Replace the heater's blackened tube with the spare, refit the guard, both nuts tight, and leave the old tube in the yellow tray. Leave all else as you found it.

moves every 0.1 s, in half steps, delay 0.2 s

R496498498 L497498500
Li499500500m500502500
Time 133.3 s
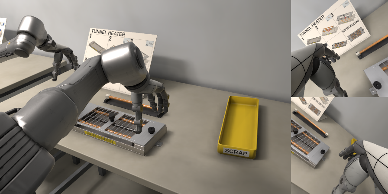C527 R499606420500600500549500587104t509490633i525612635m507613635r489613631e455556315 L417608520500600500451500413104t509510633i525388635m507387635r489387631e323593512

Li497500500m499521498r499511501
Li494500500m498547484r499545493
Li493500500m500557458r500563468
Lm501540455r501552444
Lm502516469r502522451
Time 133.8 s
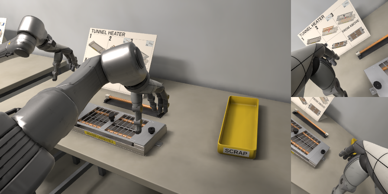C527 R499606420500600500549500587104t509490633i525612635m507613635r489613631e455556315 L417608520500600500451500413081t509510633i519388634m505437616r487434621e323593512

hold
Lm500501493r500499492
Lm500500495r500500498
Ri499500500m500498500
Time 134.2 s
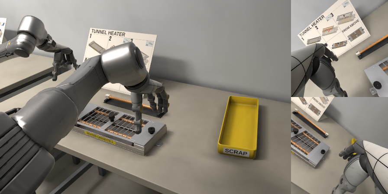C527 R499606420500600500549500587104t509490633i525612635m507613635r489613631e455556315 L417608520500600500451500413073t509510633i517389635m507453584r489456572e323593512

Ri497500500m499479498r500489501
Ri494500500m498453484r499455493
Ri493500499m500443458r499437468
Rm501460455r500449443
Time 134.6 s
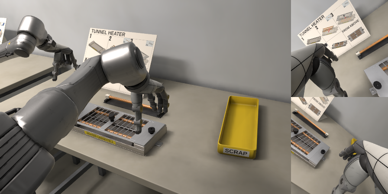C527 R499606420500600500549500587099t509490633i523612635m506598634r489605632e455556315 L417608520500600500451500413073t509510633i517389635m507453581r489456571e323593512

Rm502484469r500478451
Rr501496478
Rm500499493r501500493
Rm500500495r501500497
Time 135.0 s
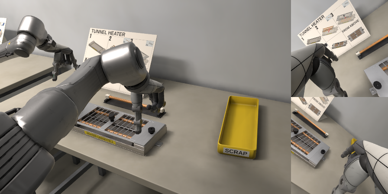C527 R499606420500600500550500587073t509490633i517612634m506547586r488543575e455556315 L417608520500600500451500413073t509510633i517389635m507453581r489456571e323593512

hold
R498502507500508500500t501505501i500491502 L499502496500508500500t501495501i500504501
R499508523500524500500t501509501i499488502 L503508489500524500500t501491501i499507501
R501516540500542500500t502511501i500486501e510478547 L507516483500540500500t502489500i500509500
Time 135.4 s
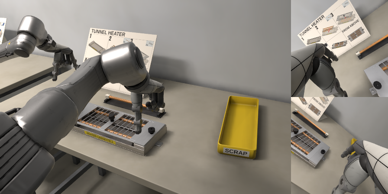C527 R499606421500600500551500586071t509491633i517610635m507547581r489543571e456556315 L417608520500600500449500414070t509509633i517391635m507453581r489456571e323593512

R500522551499554499500t502510500i500489500e515474565 L508520479499554499500t502490500i500505499
R501526558501560499500t501509500i500490500e518476580 L511522477499560499500t502491500i500504498
R501526561501560499500t502509500i500491500e516474593 L511522474499562499500t502490500i500505499
R502526560501560499500t502510500i500490500e514476603 L511524474499562499500t502490500i500507500
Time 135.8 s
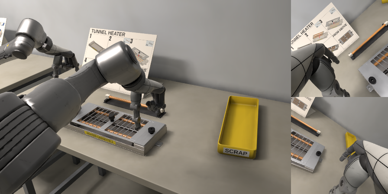C527 R500611430499600499577501563049t511505634i516593636m507547581r489543571e457551328 L420612516499600500423499436051t511495634i517402636m507453580r489456571e319598513

R501526558501562499500t502509500i500490500e511478611 L511522474500562497500t502490500i500509500
R499526559503562497500t502509500i500495500e507486617 L513526475499562499500t502490500i500510500
R501526561503562497500t500498500e509498621 L513526475499562499500i500511500
R501530558501560499500t500512498i501485497m500500498r500500499e511514621 L511530477499560499500t500499500i500505500
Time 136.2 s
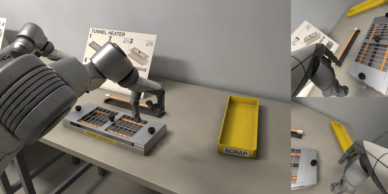C527 R500616441499600499596501530033t513515634i516582636m507547580r489543571e459546349 L422617511500600501405500470036t513484634i516411635m507453580r489456571e318604514

R501534555500560500500t500498500i500498500m500500499r500501500e530542612 L511532477499560499500t500501500i500504500
R499542547500556500500t500501500m500500501r500500501e548570593 L510538478499556499500t500499500
R500550533501548499500t500500501m500500501r500500501e558588574 L508544485499550499500t500502500i500501500
R499554517501538499500e551586551 L503548489499538499500t501491499i501510498m500500499r500500499
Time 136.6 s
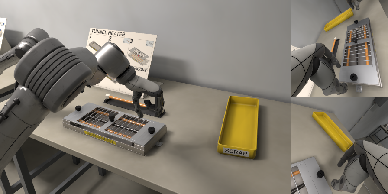C527 R501623453500600500599500487025t514520634i517576635m507547579r489544571e464554371 L425624507500600500401500513028t513481634i517419636m507453580r489456571e321610514

R500548506500526500500e538570533 L499544493500526500500t500499500i500501500m500499500r501500500
R497534500500514500500e521544521 L497532497500516500500t500495499i500505499m500500499
R496514498500506500500 Lt500502501i499496501m500500501
L496502498r499500500
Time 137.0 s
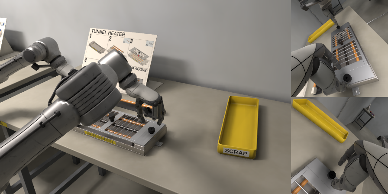C527 R501633457500600500593500463026t514521635i517580636m507547580r489543572e472567378 L426633505500600500407500537022t514477634i517423635m507453580r490457571e323616513

hold
L497498500t500501500
hold
hold
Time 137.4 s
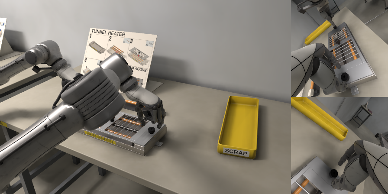C527 R501634457500600500592500461025t514521635i517580636m507547580r489543572e473568378 L426634505500600500408500538025t514478634i516421636m507453581r489457571e323616513

R496496498
hold
R496496498
hold
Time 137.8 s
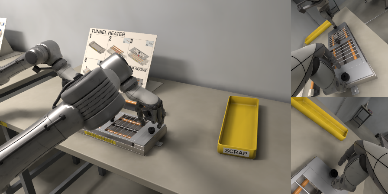C527 R501634457500600500592500462025t514521635i517580636m507547580r489543572e473567378 L426634505500600500408500538025t514478634i516421636m507453581r489457571e323616513

hold
R497508500t501506500i500495500 L497510500t501496500i500504500
R497518500t501507500i500494500 L496520498t501494500i500506500
R497522500t501507500i500494500e507516507 L496524498i500506500
R497518500501500499500t501506500i500494500 L497518500t501495500i500506500
R497512500t501505500i500494500 L497512500t501496500i500506500
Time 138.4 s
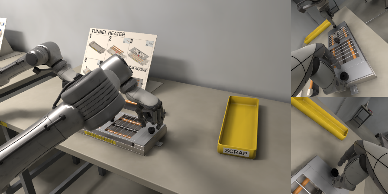C527 R501637457500600500592500462017t515527635i517575636m507547580r489543572e473569378 L426637505500600500408500538019t515474634i517425636m507453581r489457571e322618513

R497506500t501505500i500494500 L496508498t501496500i500506500
R497502500t500502500i500493500 Lt501496500i500506500
Rt501511497i501487496r500500499 L497500500t501496500i500502499
Rt504533486i506467485m500500497r500500497 Lt500499500i500504499
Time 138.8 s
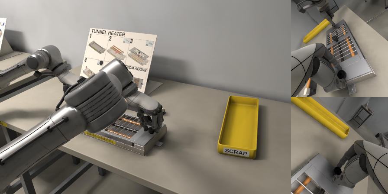C527 R501640457500600500592500461010t515532635i516569637m507547580r489543572e474570378 L426640505501600500408500538011t515469634i516431636m507453581r489457571e322620514

Rt507550471i511452469 Lt502479493i504524491m500500498r500500498
Rt508553467i512450465m500500496r500500497 Lt505459480i508542478m500500496r500500497
Rt508554466i512449464m500500497r500500497 Lt508447467i512553463r500500497
Rt508552468m500500497r500500497 Lt508448468m500500497r500500497
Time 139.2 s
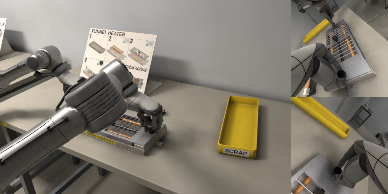C527 R501640457500600500592500462006t516535634i516568635m507547577r489543569e474570379 L426640505500600500408500538007t516466634i517433636m507453579r489457569e322620513

R501496499500498500500t507549469i513445464m500500497r500500497 L499498499500498500500t507450469i512553463m500500497r500500497
R503496497500484500500t507548470i513444463m500500497r500501497 L500496497500486500500t507453471i513556463m500500497r500500497
R503496497500468500500t507547470m500500497r500501497e498486477 L502496496500468500500t507454471m500500497r500499497
R503494497501448499500t506547470m500500497r500501497e494472460 L502496496500446500500t507454471m500500497r500499497
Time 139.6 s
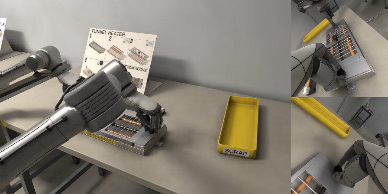C527 R500640457500600500593500463005t517538633i516571635m507547573r489544565e474570378 L425640505500600500407501537005t516463633i517430635m507453575r489456566e321620514

R503494497501432499500t506548470m500500497r500501497e495470446 L502496496500430500500t506453471i513556463m500500497r500499497
R504496499501422501500t506547470m500501497 L503496497500422500500t506453471m500500497r500499497
R504496499501420501500t506547470r500501499e505496434 L503496497500422500500t506454472m500500497
R504496499503420500500t506547470m500501499r500501499 L503496497501420499500t506454471m500499497r500499499
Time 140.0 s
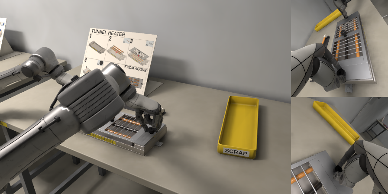C527 R500640457500600500600500502005t517538633i516571635m507547569r489545561e474565367 L425640505500600499400500498005t516463633i516430635m507453571r489455562e318620514

R503494500503420500500t506548470e506506438 L504496499503420500500t506453471r500499499
R504496502503420500500t506547470 L503496500501420501500t506453471
R503496503503424500500t506547470 L503496500500424500500t506453471
R503496503503436500500t506548470 L501496501501436499500t506453471
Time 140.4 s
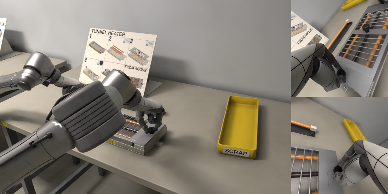C527 R500640456500600499580500560005t517538633i516571635m507548568r489546560e475567354 L426640504500600499420500440006t516463633i516430635m507452568r489454560e324619513

R501494504501452499500t506548470e499500484 L501496501503452500500t506453471
R501494504501474499500t506548470 L501496501501474501500t506453471
Rt506548470 Lt506453471
Rt506548470 L500496503500498500500t506453471
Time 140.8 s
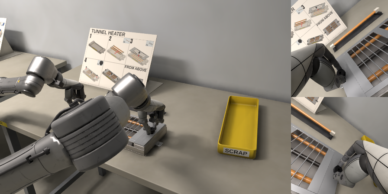C527 R501640456500600500555500583006t517538633i516571634m507548568r489546560e476568349 L426640504500600500445500417006t516463633i516430635m507452568r489454560e331618511

Rt506548470 Lt506453471
R497498500500500500500t506548470 L499500501500500500500t506453471
Rt505548470 Lt506453471
R499498501t505547471 L499498501t506453471
Rt505547471i513443463 Lt506453471
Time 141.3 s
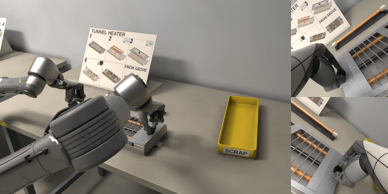C527 R501640456500600500554500584005t517539633i516572635m507548568r489546560e476568348 L426640504500600500446500416006t516463633i516430635m507452568r489454560e331618510

R497498500t505547471 L497498500t506454472
Rt505547471 Lt505454472
Rt505546471i513442462 Lt505454472
Rt504546471 Lt505454472i513557462
Rt504545473i512444465 Lt504455473i512555465
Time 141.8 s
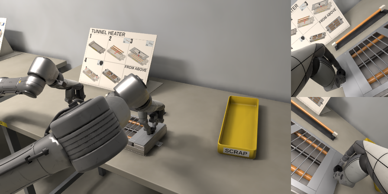C527 R501640456500600500554500584005t517539633i516572635m507548568r489546560e476568348 L426640504500600500446500416006t517462633i516429635m507452568r489454560e331618510

R498496504t501523490i506469489 L500498503t501477491i505530489
R501496507t500499500i500499500 L501496504t500501500i499500500
R498496507500498500500i497501500 Li498499500
R496496504i493504499 Li496497500
Rt501503499i498503500 Lt501498499i499498500
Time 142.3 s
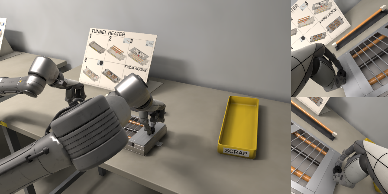C527 R501640457500600500554500584010t516534634i518572635m507548568r489546560e476568349 L426640505500600500446500416010t516467634i517429635m507452568r489454560e331617510

Ri498503500 Li499498500
Rt500499499i499506500m500500501r500499501 Lt500503499i500494500m500500501r500501501
Rt498491499i499509500m500499506r500498505 Lt498511500i500491500m500501506r500502505
Rt498486500i500509501m500498508r500498508 Lt498514500i500491500m500502508r500501507
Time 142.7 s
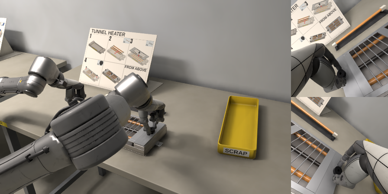C527 R501640457500600500553500585015t516532633i516577635m507548569r489546561e476568349 L426640505500600500446500416015t515469633i516424635m507452569r489454561e331617510

Ri500505501m500499508r500499508 Lt498509501i500495500m500501508r500500507
Rt499495501i500501500m500500506r500499506 Lt499502501i500499500m500500506r500501506
Rt500500501i500498500 L496496498i500501500
Li500502500m500500502
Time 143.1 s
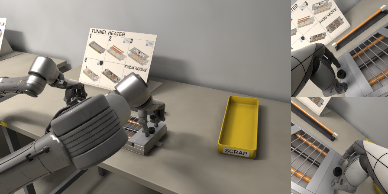C527 R501640457500600500554500584029t513520634i516584635m507547579r489543570e476568349 L426640505500600500446500416028t514480634i516418635m507453579r489456570e331617510

Ri500498500m500500501 Li500502500r500500501
Ri500498500
hold
R496496496 L495498497
R491498487i500499500 L491498490e499494501
R486498481 L486498481e493486504
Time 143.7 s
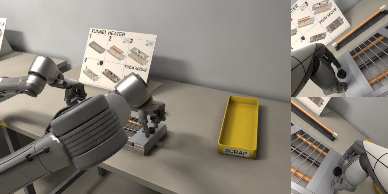C527 R501640457500600500554500584027t514521634i516581636m507547580r489543571e476568348 L426640505500600500446500416026t514479634i516420635m507453580r489456571e331617510

R484498479 L486498478e493482504
R484496482 L484498482e493484504
R478498490 L476500492e485486508
R469498495i501493499 L469498495i501507500e474482510
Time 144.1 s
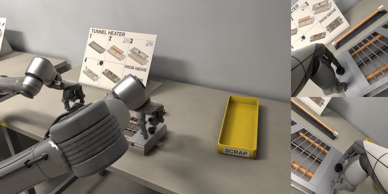C527 R499640454500600500554500584029t514521635i516585636m507547580r489543571e476569344 L424640501500600500446500416028t514479634i516415635m507453580r489456571e329614511

R466498495i501489499 L465498494i501510500e471480512
R470498487i502486499 L471498486i501512500e480482507
R483498478i501486499 L484498479i501512499e494490502
R496500474i501489499 L497498476i501508499e507498499
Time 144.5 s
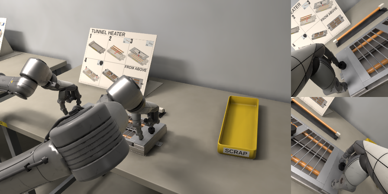C527 R493639453501600500553500585028t514521635i516584636m507547580r489543571e476569343 L418640500500600500446500416027t514479634i516419636m507453580r489456571e324610513

R510498478i499500500e502512485 L510498478i501504499e519498494
R517500483i499504501 L518500481i501500500
R526498487i499506501 L526500487i500495501
R532498493i499508501 L532498493i499493501
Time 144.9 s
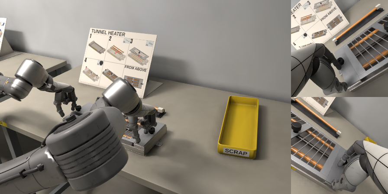C527 R494640448500600500553500585023t514521635i517574635m507547580r489543571e477572338 L419640496500600500446500416022t514479634i517427634m507453580r489456571e327609512

R534498502500502500500i498510501 L531500502i499491501
R526500511i498512501 L523500511i499491501
R512498519i499512501 L510500518i499493500
R497496521i500502500 L496498520i499498500
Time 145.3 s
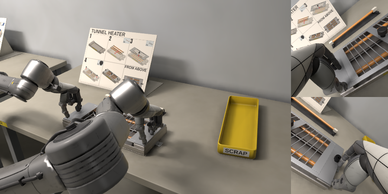C527 R500640447500600500554500584025t514521635i516577635m507547580r489543571e477572339 L425640495499600500446500416025t514479634i517422635m507453580r489456571e332609510

R482496519i501497500 L482496519i500501500
R475496517i501496500 L473496518i500503500
R467496514i501495500 L465498515
R461496508i502492499 L460498509i498508499
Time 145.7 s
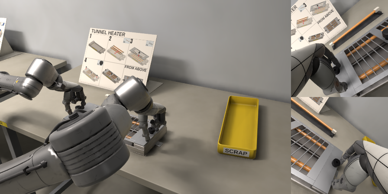C527 R500640452500600500554500584029t514521635i515586636m507547580r489543571e476569343 L425640500500600500445500416029t514479634i517414636m507453580r489456571e329609511

R462496496i502489499 L462498496500498500500i499511499
R470496487i502486499 L471496486i500513499
R484498476i501487499 L484496476i501509499
R497500476i500492499 L497498476
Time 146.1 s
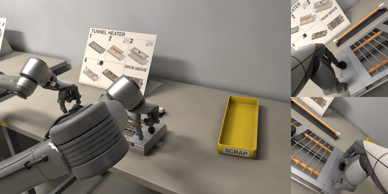C527 R494639453501600500554500584029t514521635i517585636m507547580r489543571e476569343 L418640501500600500446500416026t514479634i515419635m507453580r489456571e324610513

R510500478i499502500 L510500478i500498500
R517498483i499505501 L517500483i500496501
R525498486i499507501 L526500487i500494501
R533498492i499508501 L533500492i501493501e528490489
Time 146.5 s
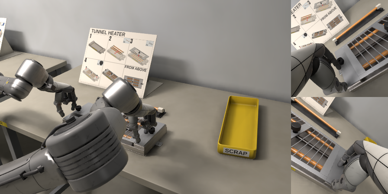C527 R494639448500600500554500584023t514521635i517574635m507547580r489543571e476571338 L419639496500600500446500416023t514479634i516425634m507453580r489456571e327610512

R535500501i498510501 L534500502i501491501e522490491
R526500511i498512501 L525500513i500490501e513500496
R510498520i498511501e501482528 L510498520i499493501e504502499
R495496521i500501500 L496500520i499499500
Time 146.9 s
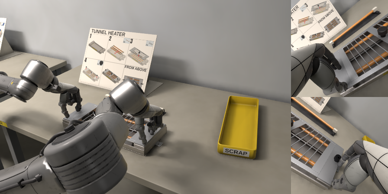C527 R501640447500600500554500584026t514521635i516579636m507547580r489543571e476571339 L425639495500600500446500416026t514479634i517420635m507453580r489456571e332608510

R483496517i501496500 L482498519i500503500
R476492518 L475494517i500505499
R467496514i501494500 L465496515
R461496508i502492499 L461496508i498509499
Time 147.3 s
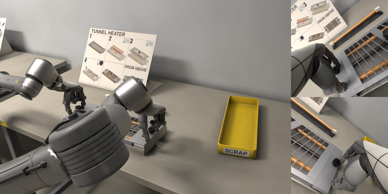C527 R500640451500600500554500584029t514521635i515585636m507547580r489543571e476569343 L425640499500600500446500416029t514479634i518414636m507453580r489456571e329609511

R462496496i503489499 L462496496i499512499
R470496487i502486499 L471496486i500513499
R483498478i501487499 L486496478i501509499
R497500476i500493499 L497498476i500503500
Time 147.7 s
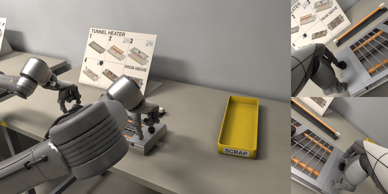C527 R494639453501600500554500584029t514521635i517584636m507547580r489543571e476569343 L418640501500600500446500416026t514479634i515419635m507453580r489456571e324610513

R510500478i499501500 L510500478i500497501
R517498483i499505501 L517498483i500495501
R525498486i499507501 L526498487i501494501
R533500492i499508501 L533500492i501493501
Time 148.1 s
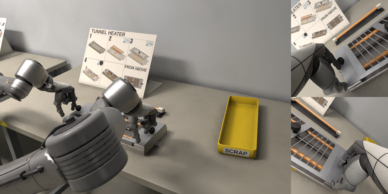C527 R494639448500600500554500584023t514521635i517574635m507547580r489543571e476571338 L419639496500600500447500416023t514479634i516425635m507453580r489456571e327609512

R535500501i498510501 L534502502i500491501
R528500510i498512501 L526502511i500490501
R512498519i498511501 L512500519i499492500
R496496522i500501500 L496496520i500499500
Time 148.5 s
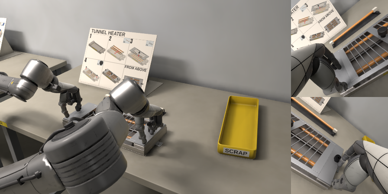C527 R501640448500600500554500584027t514521635i516582636m507547580r489543571e476571339 L426640496499600500446500416026t514479634i517418636m507453580r489456571e332609510

R482496519i501497500 L480494520i500503500
R475496517i501496500 L473496518i500504500e472496511
R468496512i501495500 L467498514i498506499
R461496508i502492499 L461498508i498509499
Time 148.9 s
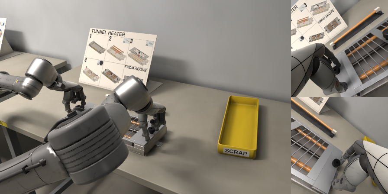C527 R500640451500600500554500584029t514521635i515585636m507547580r489543571e476569343 L425639499500600500446500416029t514479634i518414636m507453580r489456571e329609511

R460496498i502489499 L462498496i499512499
R468496485i502486499 L471496486i500513499
R484498476i501487499 L486496478i501509499
R499500474i501493499 L498498477i501502500
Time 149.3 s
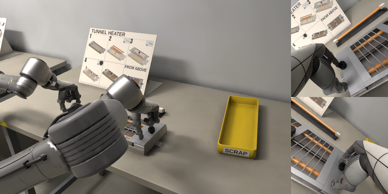C527 R493639453501600500554500584026t514521635i517580635m507547580r489543571e476568343 L418639500500600500446500416025t514479634i516421635m507453580r489456571e324609513

R508500479i500501500 L510500478i500497500
R517500483i499505501 L518500481i500495501
R526498487i499506501 L528500486i500494501
R533498492i498508501 L533500492i501493501
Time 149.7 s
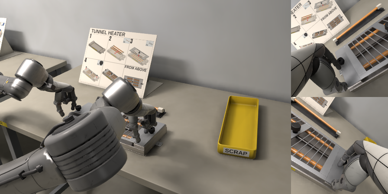C527 R494639448500600500554500584023t514521635i518574635m507547580r489543571e476571338 L419639496500600500447500415023t514479634i516425635m507453580r489456571e327609512

R534500502i498510501e504502510 L534502502i500491501
R526502511i498511501 L525502513i500490501
R512500519i498511501 L510500520
R495494521i500501500 L495498521i500499500
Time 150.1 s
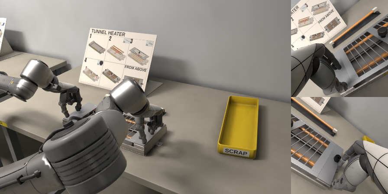C527 R501639447500600500554500584025t514521635i516578635m507547580r489543571e477571339 L425639495499600500446500416025t514479634i517420636m507453580r489456571e332608510

R482492519i501497500 L482496519i500503500
R479496519 L479496519i499504500
R490498525i501495500 L490498525i498506499
R501496528i502493499 L501498528i498508499
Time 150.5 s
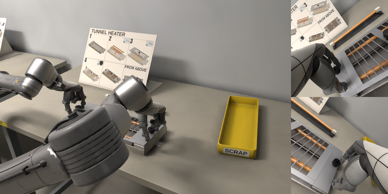C527 R500639451500600500554500584029t514521635i515585636m507547580r489543571e476569343 L425639499500600500446500416029t514479634i518414636m507453580r489456571e329609511

R507496523i502493499 L507498523i499507499
R506498513i500498500 L506498513i500502500
Ri499501500 Li501499500
hold
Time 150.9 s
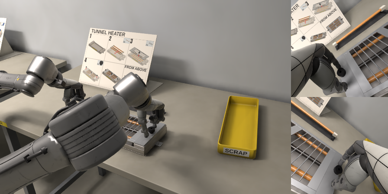C527 R501639457500600500554500584026t514521635i517578635m507547580r489543571e475567349 L426639505500600500446500416025t514479634i516422635m507453580r489456571e329609511

Ri500501500 Li500499500
L497498500
hold
hold
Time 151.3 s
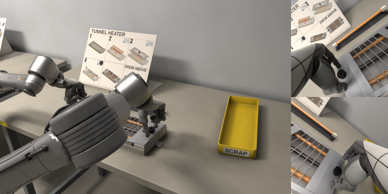C527 R501639457500600500554500584026t514521635i516580635m507547580r489543571e475567349 L426639505500600500446500416026t514479634i516420635m507453580r489456571e329609511

R495498494 L493498493
R488498484 L488500484
R486498478 L484500479
R487498479 L486498481
R481498488 L482498486
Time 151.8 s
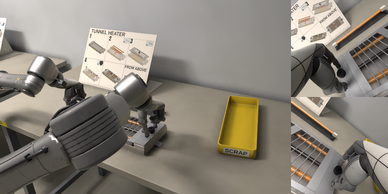C527 R500639454500600500554500584027t514521635i516581636m507547580r489543571e476568346 L425640502500600500446500416026t514479634i516419635m507453580r489456571e328609512

R472498496 L473498494
R466498495i501493500 L466498495i501508500e475496509
R467498490i501490499 L468498491i501511499
R476498482i501488499 L478496482i501512499
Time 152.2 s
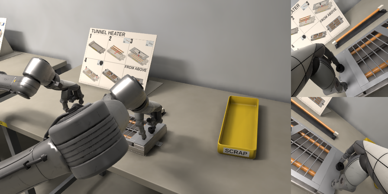C527 R497639454500600500554499584030t514521635i515588636m507547580r489543571e476569344 L422640501500600500446500416030t514479634i515412636m507453580r489456571e325609513

R490496477i500487499 L490494477i502511499
R504500475i500491499 L501498475
R514500477 L514500480i501501500
R524500484 L524500484i500498500
